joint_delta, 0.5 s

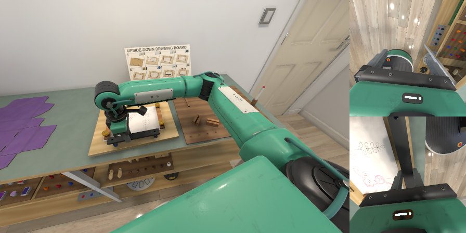R joints 86 14 -82 106 -92 98 10, 472 41 69, 0 0 -100, -99 15 0, 29. L joints 98 130 -93 128 -92 95 -103, 200 603 44, 0 -1 -100, 98 -19 0, 110. Torso joints 494. Base. Head -23 46. Camera 127 -29 487, 64 -28 -72, -39 -92 0

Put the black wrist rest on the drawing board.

R492501492501490493499490 B500500500
